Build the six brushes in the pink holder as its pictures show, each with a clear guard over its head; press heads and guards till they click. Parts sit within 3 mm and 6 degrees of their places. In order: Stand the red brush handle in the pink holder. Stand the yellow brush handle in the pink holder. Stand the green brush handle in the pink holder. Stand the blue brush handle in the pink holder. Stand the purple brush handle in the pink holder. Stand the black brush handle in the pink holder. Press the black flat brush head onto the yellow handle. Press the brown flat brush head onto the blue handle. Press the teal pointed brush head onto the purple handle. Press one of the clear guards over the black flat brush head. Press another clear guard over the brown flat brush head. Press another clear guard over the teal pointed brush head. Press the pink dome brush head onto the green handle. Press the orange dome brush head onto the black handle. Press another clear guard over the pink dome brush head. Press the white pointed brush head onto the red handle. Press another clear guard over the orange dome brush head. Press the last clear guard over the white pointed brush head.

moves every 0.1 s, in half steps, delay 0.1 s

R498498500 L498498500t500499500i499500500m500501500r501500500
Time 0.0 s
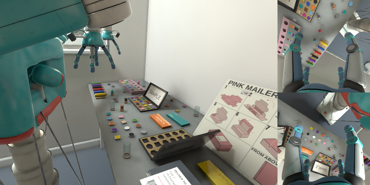C520 R459523398500600501484499599126t500427623i572500623m500572623r428500623e484481331 L454516493501600500516500401126t500573623i573500623m500427623r427500623e387477521

L501512504500496502500t500491500i491500500m500509500r509500500
L502532512501488506500t500488500i488500500m500512500r512500500
L506560521504478511500t500489500i489500500m500511500r511500500
L510590529505468517500t500492500i489500500m500511500r511500500
L513608534506464519500t500494500i489500500m500511500r511500500
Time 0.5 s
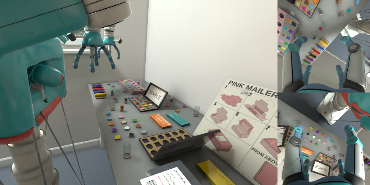C520 R459523398500600501484499599126t500427623i572500623m500572623r428500623e484481331 L455526496494600501528503404107t500560623i560500623m500440623r440500623e389478521

L512612538506462519500t500495500i489500500m500511500r511500500
L512614538508460521500t500495500i489500500m500511500r511500500
L512614538508460521500t500494500i489500500m500511500r511500500
L511602537507464517500t500492500i489500500m500511500r511500500e565526498
L508586531505470513500t500491500i488500500m500512500r512500500e555532499
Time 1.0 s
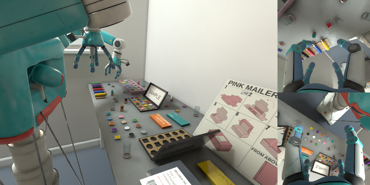C520 R459523398500600501484499599126t500427623i572500623m500572623r428500623e484481331 L458558506473596501559517421082t500551624i544500624m500456624r456500624e404479520

L506566521504478511500t500491500i489500500m500511500r511500500
L505542513503484507500t500491500i495500500m500506500r505500500
L502522508t500488500i496500500m500504500r504500500
L499506504500496500500t500494498i490500497m500510497r510500497
Lt500480493i469500487m500530487r531500487
